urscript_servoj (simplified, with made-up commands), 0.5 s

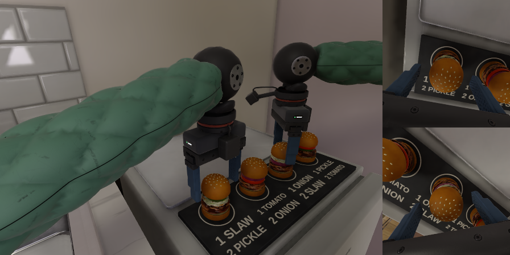R joints 36 45 -60 113 53 -92 -3, 628 -201 81, 0 0 -100, 87 -50 0, 87. L joints 35 28 -63 112 45 -101 78, 589 22 83, 0 0 -100, 18 -98 0, 87. Torso joints 915. Base. Camera 304 190 337, 85 -37 -37, -41 -91 -5
right: servoj([0.6355, 0.7904, -1.0558, 1.9722, 0.9202, -1.5990, -0.0500])
right: rq_move(53)
left: servoj([0.6181, 0.4958, -1.1025, 1.9628, 0.7780, -1.7659, 1.3582])
left: rq_move(52)
set_torso([0.915])
set_base([0.000, 0.000, 0.0000])

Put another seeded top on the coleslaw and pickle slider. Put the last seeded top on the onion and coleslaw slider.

right: servoj([0.6566, 0.7973, -1.0389, 1.9957, 0.9481, -1.6322, -0.0435])
left: servoj([0.6327, 0.5042, -1.0802, 2.0057, 0.8069, -1.8096, 1.3733])
set_base([0.000, 0.000, 0.0002])
